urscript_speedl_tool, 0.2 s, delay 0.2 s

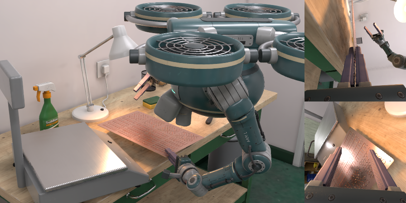R -51 651 1683, -59 51 -63, 1 78 62, 60. L 78 747 1336, -38 0 92, 6 -100 3, 2. Camera 1648, 1 38 93, 100 -3 0

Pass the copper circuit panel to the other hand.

speedl(in_tool([-0.120, -0.060, 0.024, 0.56, -0.12, 0.34]), a=5) # right
rq_move(64) # right
speedl(in_tool([0.103, 0.071, -0.056, 0.00, 0.02, 0.11]), a=5) # left
rq_move(255) # left
